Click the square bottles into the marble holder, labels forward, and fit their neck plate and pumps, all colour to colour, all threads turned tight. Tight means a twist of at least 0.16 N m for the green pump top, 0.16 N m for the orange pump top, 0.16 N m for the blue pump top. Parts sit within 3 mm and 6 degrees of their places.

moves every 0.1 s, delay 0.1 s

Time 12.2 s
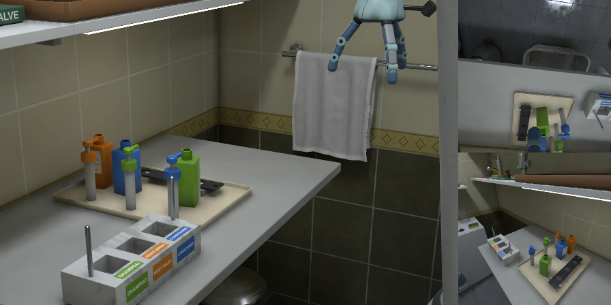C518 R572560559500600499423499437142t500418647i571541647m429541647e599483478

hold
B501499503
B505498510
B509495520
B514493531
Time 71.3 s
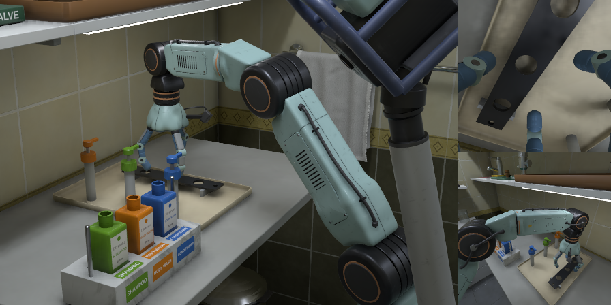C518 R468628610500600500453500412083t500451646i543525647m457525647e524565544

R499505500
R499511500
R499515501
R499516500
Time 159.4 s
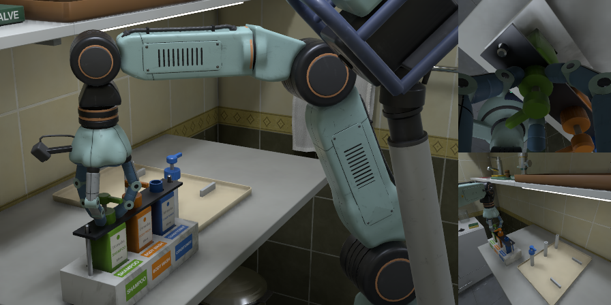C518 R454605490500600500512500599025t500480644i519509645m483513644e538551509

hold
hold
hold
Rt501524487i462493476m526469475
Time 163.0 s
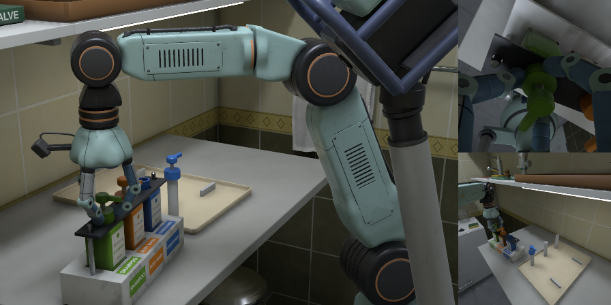C518 R454606490500600501534499594026t500482643i525504645m489517643e538551509

Rt501522487m518465477
Rt501522487i454499473
Rt502522487m517464477
Rt502522487
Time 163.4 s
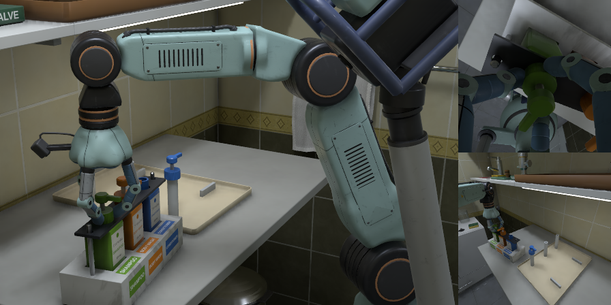C518 R454606490500600501534499594026t500482643i525504645m488516643e538551509

Rt502522488i453500473
R504503499i461485475m527498484
R504502500499502498500m522507493
hold
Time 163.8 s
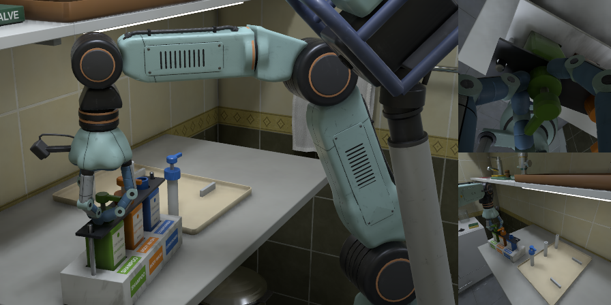C518 R454606489498600502535499594018t500488642i525506645m489493636e539551509

hold
hold
hold
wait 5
R503503502499508497500
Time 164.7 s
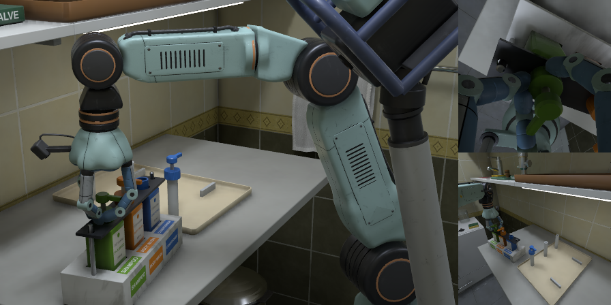C518 R454606489499600501536499593018t500488642i526506645m489493636e539551509

R503503502499514498500i459486475m519502493
R503503502499511498500
Rt501516490i457490475
hold
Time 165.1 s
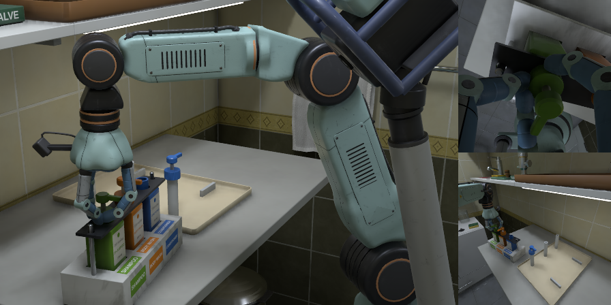C518 R454606489498600501547500588017t500488642i527503645m491494637e539551509

hold
hold
Rt501516489i456492474m517500492
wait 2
Rt501516490m516500493
Rt501516490i455493474
Rt501516490
Rt501516490i455494474
Rt502515490m516499492
Rt502515490
Rt502515490i454494474
Rt502515490i454495474m515499493
Rt502515490
Rt502515490
R503503503t502515490i454495473
Rt502515490m515498493
Rt502515490i453496473
Rt502515490
Rt502515490
Rt502515490i453496473
Rt502515490
R503503503499502497500t502515491i453497473m514498493
R503504503499506497500t503515491
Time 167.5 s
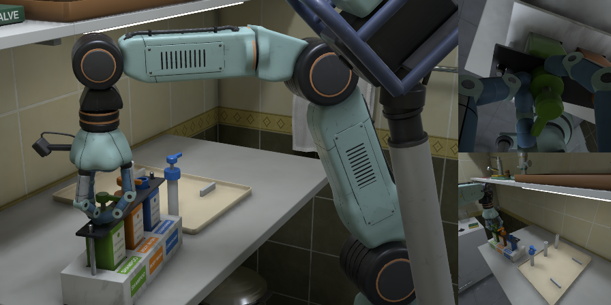C518 R454606489498600501548500588017t500489641i526504644m491493638e539551509

R503504503499509497500t503515491
R504504503499507497500i460488476m520501488
hold
hold
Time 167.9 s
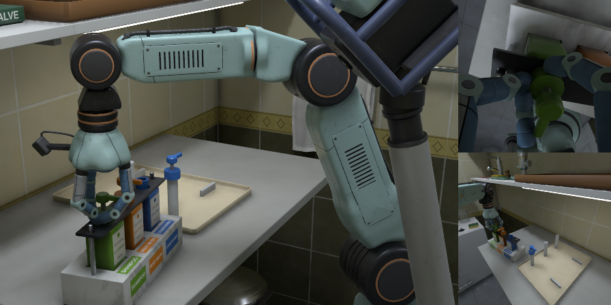C518 R453606489499600501554500584016t500489641i526503644m491493637e539551509

hold
R504504503500506498500
R504504503500510498500
R503504503499507498500
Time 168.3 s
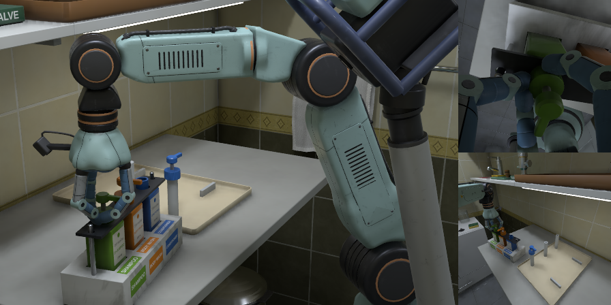C518 R453606489499600501558499582017t500489642i527501644m491493637e538551509

hold
hold
R504504503500506499500
R504504503500510499500
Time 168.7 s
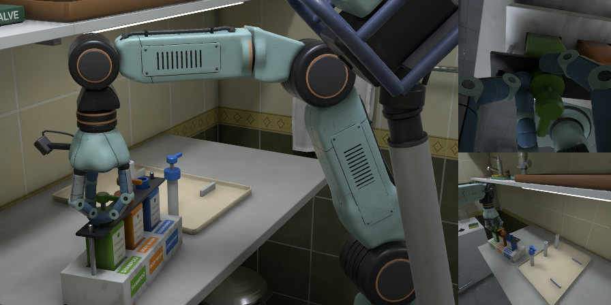C518 R453606489500600501562499578016t500489641i526499643m492493637e538551508

R504504504500507499500
Rt500515490i460495478
hold
R505504503
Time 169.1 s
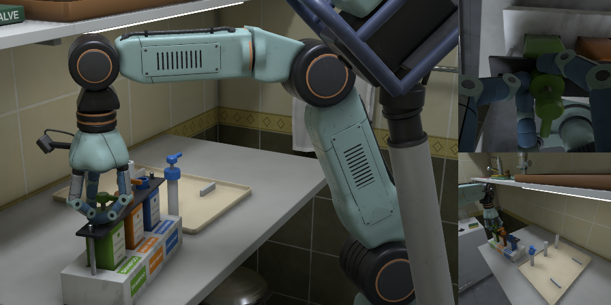C518 R453607489500600501569500573015t500489641i524496642m491493637e538551509

Rt500512493i470493484m513497492
R504502502t500504498i489498497m505500498
R502501501t500499500i501501500m499501500
R501501501t500498500i502503501m498503501
Rt500496500i503504500m497504501
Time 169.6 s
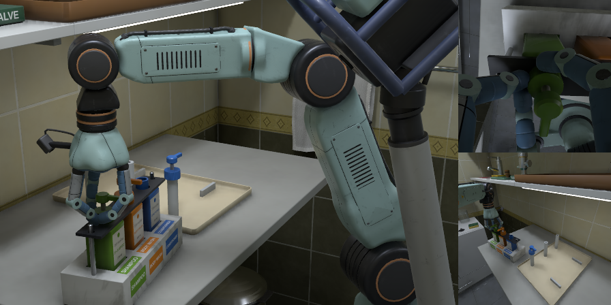C518 R453606489500600501569499572020t500486642i527496643m489492637e538551508

R500500502t500489502i504510502m490512505
R500500503t500485504i503517504m486514507
R500500504i503518504m484515508
R501501504t500490503i503515503m491514505
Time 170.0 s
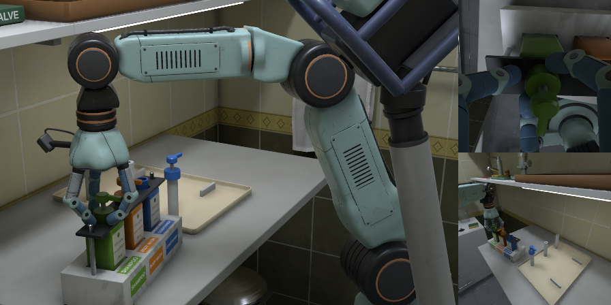C518 R453606490501600501569499572038t500474645i529509645m476507644e537551509

R500501504t500493503i501516502m498508502
R500501504499500500500t500496502i498508502
R500501503t500507498i489495497m512495496
R500500502t500519492i476483489m524487488
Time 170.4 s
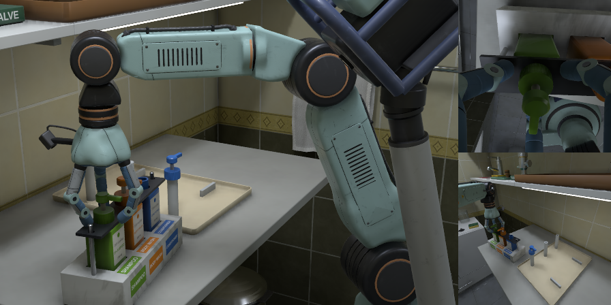C518 R454606491500600500569500572048t500469647i528520647m474514646e538551509

R500498501t500528487i468478481m531482481
R500496500t500494502i507502503m491505503
Rt500492503i510503504m489507504
R500496500t500491503i511504504m488508504
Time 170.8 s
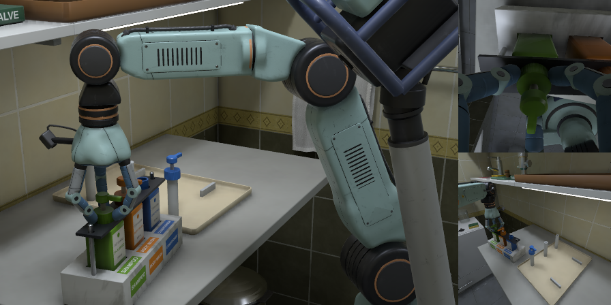C518 R454605491500600500569500572032t500475645i520513644m481511644e538551509

Rt500496501i505502502m494504502
Rt500501500i500501500m499500500
R499500500500498500500i498499499m502499499
R498500500501485500500t500501500
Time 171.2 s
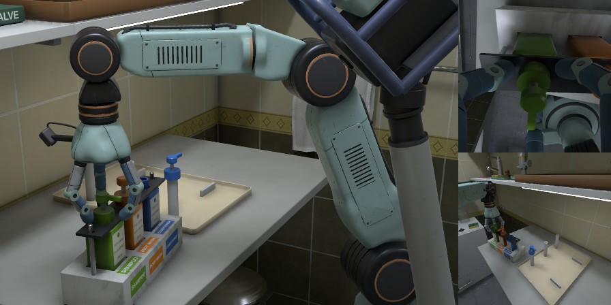C518 R453604491500600500568500573045t500470647i527515647m473516647e538551509

R498499500501470500500
R499499500500457500500m501499500
R500500500500450499500
R500500500501448499500
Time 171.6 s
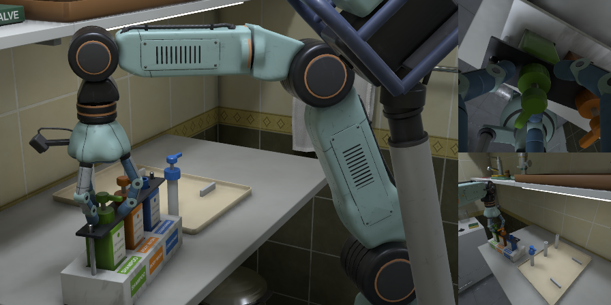C518 R453604492500600500525500597044t500470647i526515646m474515646e537551509

R500500500500450500500
R500500500500470500500
R500500500500490500500
hold
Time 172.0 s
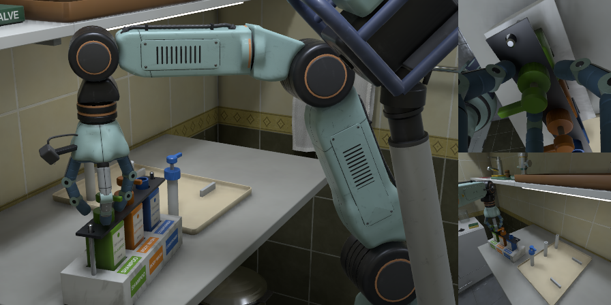C518 R453604491500600501469499595043t500470647i526515646m474515646e537551509

hold
Rt500507500i495498500m505497500
Rt500513500i490495500m510494500
Ri490495500m510494500
Rt500501499i496497500m504498500
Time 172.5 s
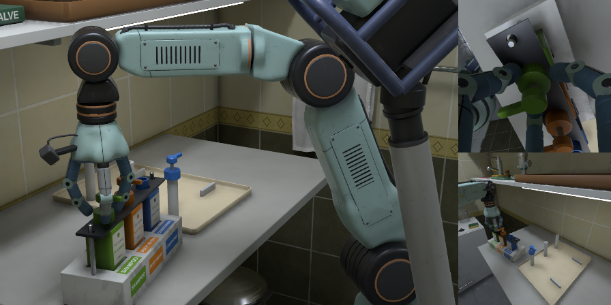C518 R453604491500600500469500595030t500478648i520512647m480512647e537551509

Rt500508496i494496497m507495496
Rt500520490i480488488m521487487
Rt500530484i468482477m533481476
Rt500531483i468482476m534480475
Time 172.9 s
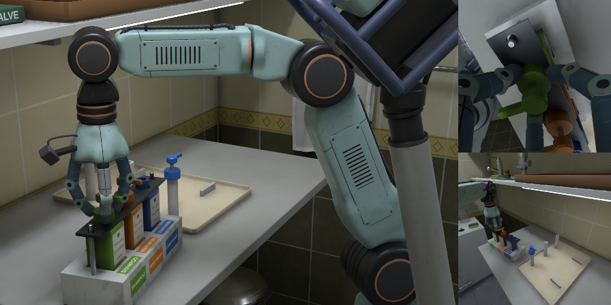C518 R453604491500600500469500595026t500479647i518510646m481511646e537551509

Rt500524488i475485484m527483483
Rt500525487i474484483m528482481
R500500501t500524488i475485484m527483483
Rt500523488
R500501500t500525487i474484482m528482481
R500502500t500528485i470483479m531480478
R500502500t500530482i468481475m534479474
R500503500t500531481i466480474m535478472
R500503501499502500500
R500504501499512500500
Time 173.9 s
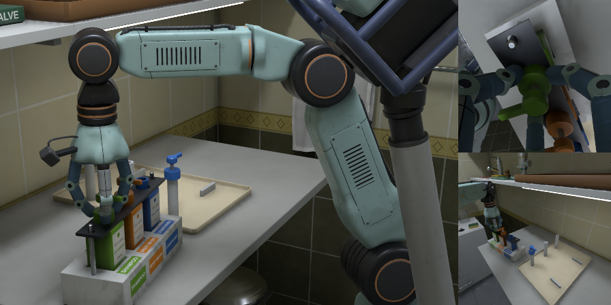C518 R453605491500600500469500595025t500480646i518511646m482512646e538551509

R500505500500520500500
R499506500500515499500m532476474
R499505500i463483473m530474474
Ri462484473m528472475
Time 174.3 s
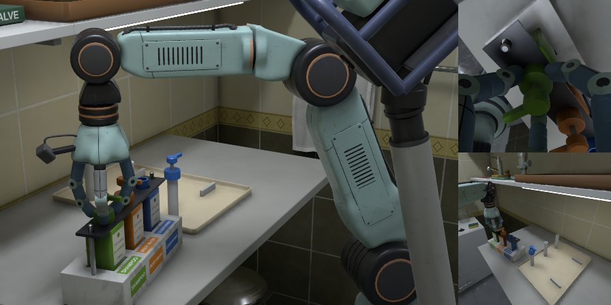C518 R453605491500600499488501599025t500480646i520508646m486515645e538551509

R498505500501501500500
hold
Rt500530482i461485473
R498505500500502499500
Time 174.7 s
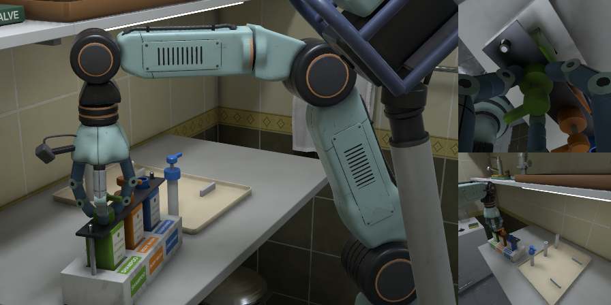C518 R453605491500600500489500599025t500480646i521508646m484513645e538551509

R498505500500508499500
R498505500500513500500i461486473m528472475
R499505501500510500500
R499505501i460488472m528470474
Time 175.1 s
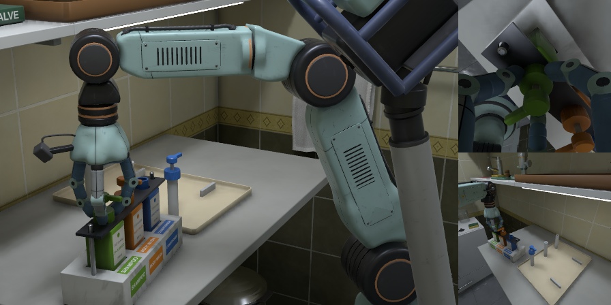C518 R453605491500600499498501600025t500480646i520507646m485514645e538551509

hold
Rt501530482i460490473m527469474
R499505500501502500500
R499505500501507500500
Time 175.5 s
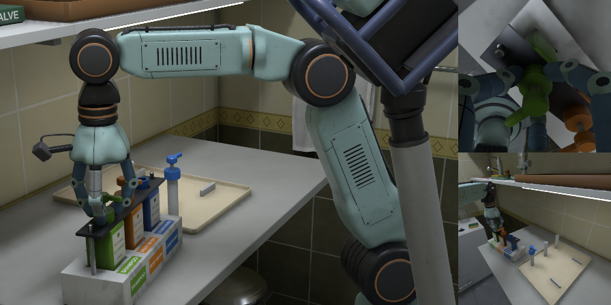C518 R453605491500600499501501600025t500480646i520507645m485514645e538551509

R499505501500511499500t501530482i460491473m527467473
R499505501500508499500
R500504500500504500500t501530482i459493474m526466473
R500504500
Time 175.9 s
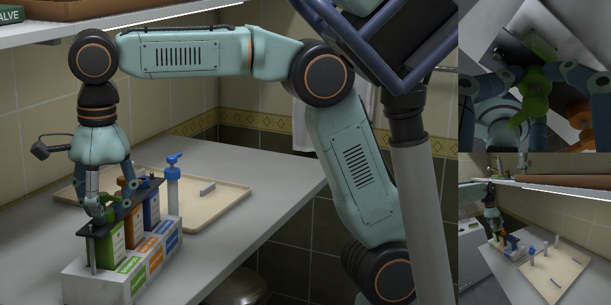C518 R453605491501600500510500599025t500480646i520506645m485514645e537551509

Rt501530482i459494474m525465473
Rt501524488i466493481m523472480
Rt500508497i489497496m509491496
Rt500499500i501500500m499500500
Rt500497500i502502500m497501500
Rt500496499i503504500m495501500
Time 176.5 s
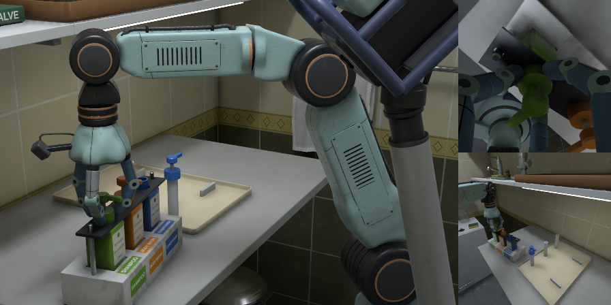C518 R453605491500600500511500599028t500479647i522505645m485516645e538551509

Rt500493500i504507501m492500501
Rt500492500i504507501m492500501
R500502500t500493501i501505501m492499501
R500500500t500495501m493499502
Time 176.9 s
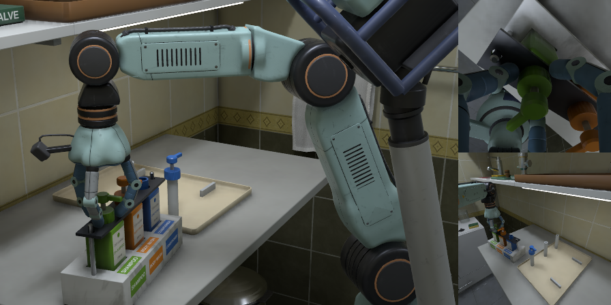C518 R453606491500600500512500599038t500473646i525512646m479516646e538551509

R501491500500497500500m495499501
R501481500500493500500t500508498i490495497m509494497
R502473501499486500500t500517494i481489491m521488490
R502470503499478500500t500501500i500501500m500501500
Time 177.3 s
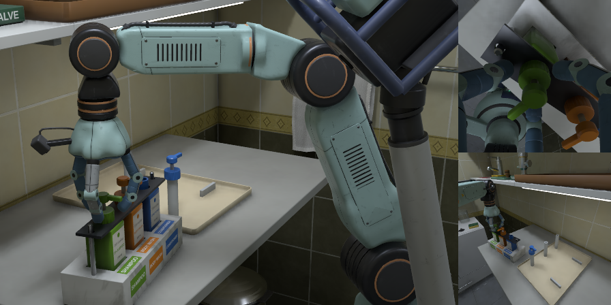C518 R453602492500600500507500600040t500470646i523513646m475513646e538551509

R503473508500469500500i508505503
R504479513500462500500i511507505m489507505
R506488521500457500500
R508495529501453501500i502501501
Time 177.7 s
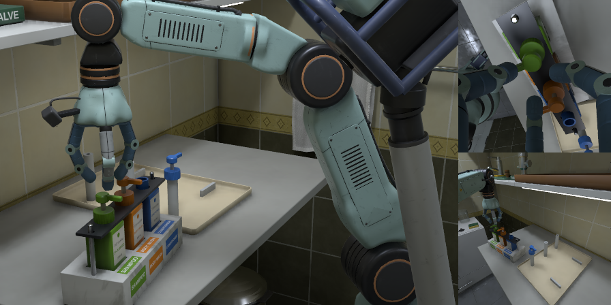C518 R455589496500600498456502590039t500472646i524514646m476514646e538551510

R510500534501453500500
R511503537501454500500
R511504540501455500500
R512503542502456500500
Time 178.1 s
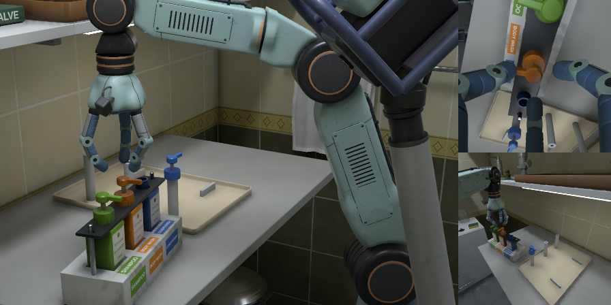C518 R458590509500600498412501547041t500471646i525514647m476514647e542550511

R513502546502456500500
R514501550502454499500
R514501550501454499500
R514502550501452499500
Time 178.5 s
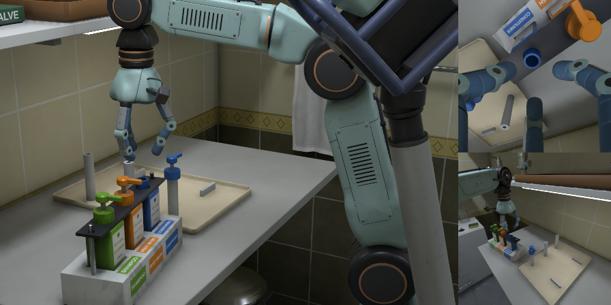C518 R464590529500600499402500482041t500471646i525514647m475514647e547548512

R514504548501452499500
R512507545502451499500
R511510540501450500500
R509513532501452499500
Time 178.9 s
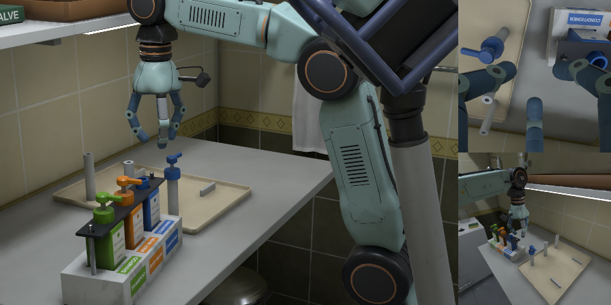C518 R470592550500600499439500421041t500471646i525514647m475514647e546549513

R507516525501455499500
R505517519501459500500
R504514513501467500500
R502510507501476499500
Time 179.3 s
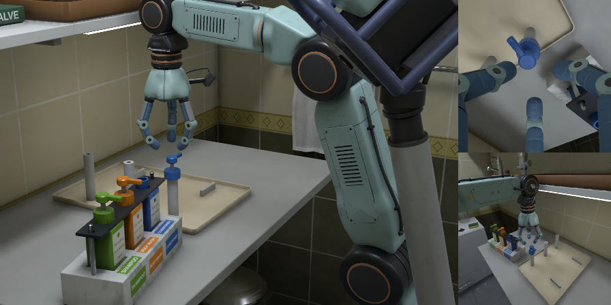C518 R473599562500600499502499400041t500471646i525514647m475514647e544549514

R500506504500487500500
R500502501500496500500
hold
hold
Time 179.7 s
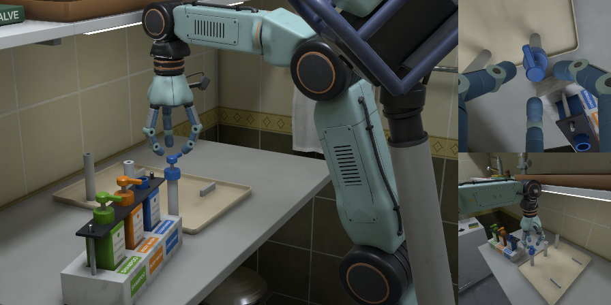C518 R474601564501600500524500403041t500471646i525514647m475514647e544549514

R500505499t500496500i503502500m496502500
R500511499500501500500
R500515500
R500517500
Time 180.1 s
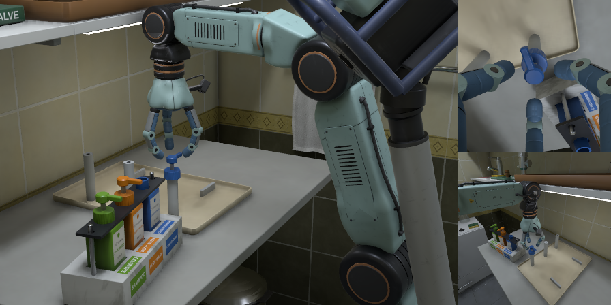C518 R474604564501600500524500403046t500468646i527515647m473515647e545549514

R500518500
R500517500
R500514500
R500511500
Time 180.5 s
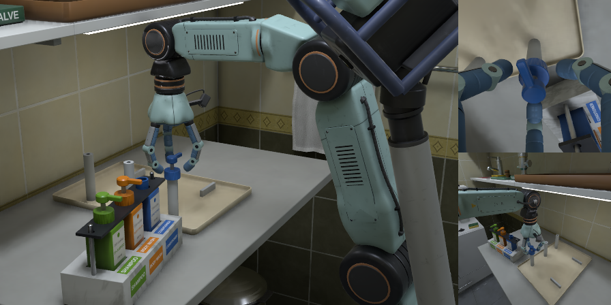C518 R474611564501600500523500403049t500467646i528516647m472516647e545549514

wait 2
R500500500
hold
Rt500505500i494497500m505497500
Rt500512500i489494500m510494500
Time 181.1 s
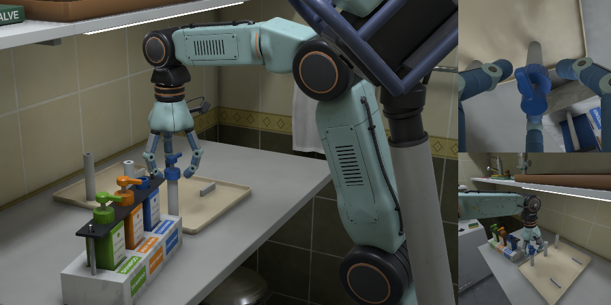C518 R474614564501600500523500403049t500467646i528516647m472516647e545549514

Ri489494500m510494500
Rt500510500i495497500m510495500
Rt500501500i498499499m501500500
Rt500503498i494496497m505497497
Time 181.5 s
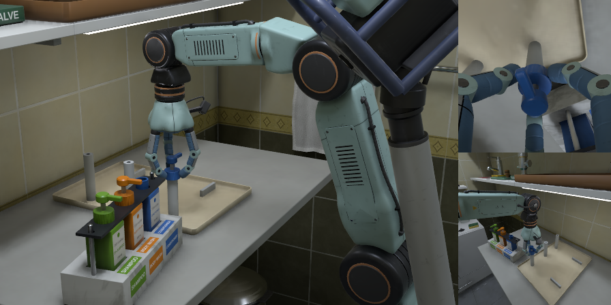C518 R474614564501600500523500403029t500478647i520512648m480511647e545549514

Rt500506497i489493495m508494495
Rt500507497i488493495m510494495
R500499500t500508497i489494495
R500493500
